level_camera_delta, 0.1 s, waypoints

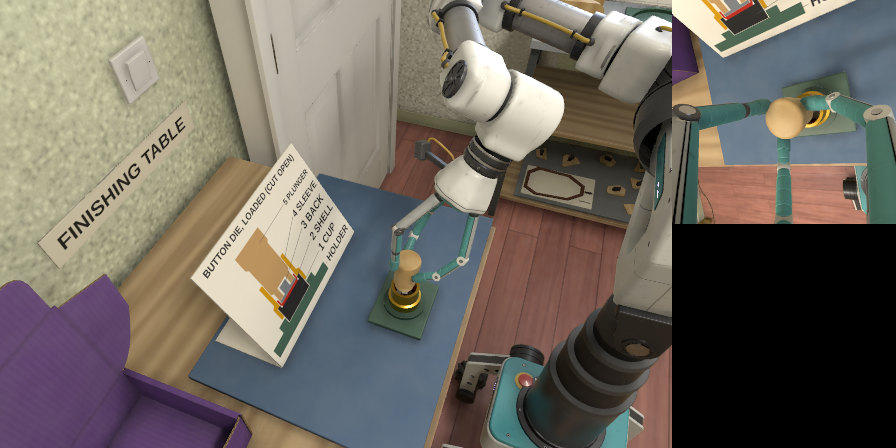R 73 634 453, -47 86 -18, 81 50 30, 34, tips 0 -21 198, 23 13 199, -19 11 199. Camera 772, -5 76 65, 100 6 0

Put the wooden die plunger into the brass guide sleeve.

R500506500503500494486t500509498i481492494m521493493
